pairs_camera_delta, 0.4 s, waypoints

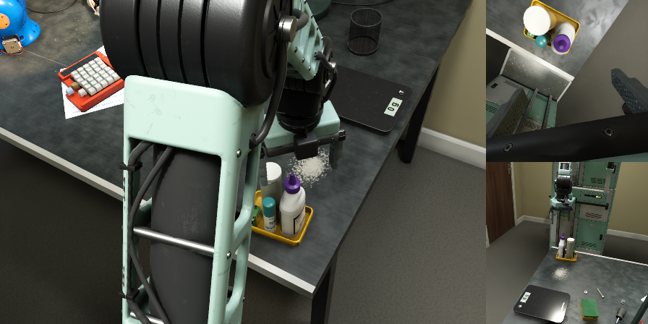R 92 11 810, 9 63 77, 97 -23 8, 110. Camera 885, -8 -63 -78

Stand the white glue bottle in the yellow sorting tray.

done
